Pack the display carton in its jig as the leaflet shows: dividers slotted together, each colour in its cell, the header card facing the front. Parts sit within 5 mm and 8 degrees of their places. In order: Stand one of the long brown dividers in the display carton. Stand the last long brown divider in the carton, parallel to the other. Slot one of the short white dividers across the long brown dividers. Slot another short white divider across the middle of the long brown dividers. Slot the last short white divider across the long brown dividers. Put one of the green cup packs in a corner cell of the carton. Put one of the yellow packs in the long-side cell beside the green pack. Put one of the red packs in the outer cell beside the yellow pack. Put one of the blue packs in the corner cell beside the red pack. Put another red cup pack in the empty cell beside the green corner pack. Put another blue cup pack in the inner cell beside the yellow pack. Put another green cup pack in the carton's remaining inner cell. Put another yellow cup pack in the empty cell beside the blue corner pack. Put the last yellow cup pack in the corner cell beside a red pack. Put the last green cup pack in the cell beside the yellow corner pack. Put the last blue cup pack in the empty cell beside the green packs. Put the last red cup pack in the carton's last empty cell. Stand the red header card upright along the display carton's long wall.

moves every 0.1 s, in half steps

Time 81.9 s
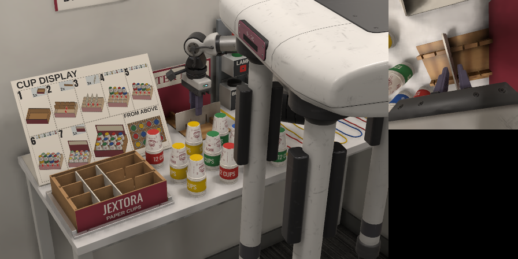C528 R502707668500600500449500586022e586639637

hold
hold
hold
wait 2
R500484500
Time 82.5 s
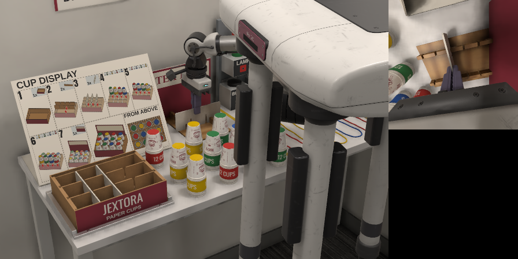C528 R502707668500600500449500586002e586639637

R500468500502502500500
R500452498
R501444496500506500500
R504430489500514500500
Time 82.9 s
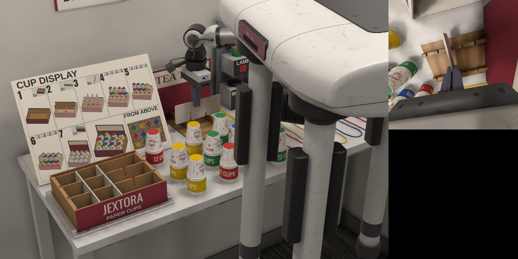C528 R502698668500600501450500587002e587634637

R504420481500524500500
R498414464500532500500
R492418450498538500500
R485430438498540500500e496462493
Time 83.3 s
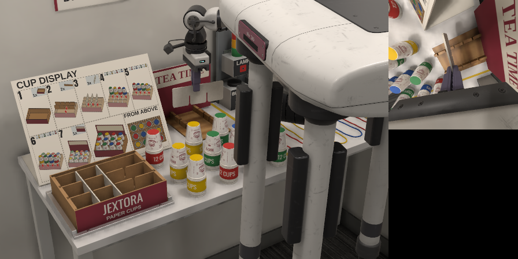C528 R502682661500600501469499595002e588625635

R479444429498540500500
R473458420498540499500
R468470415498542500500
R462480408498542500500
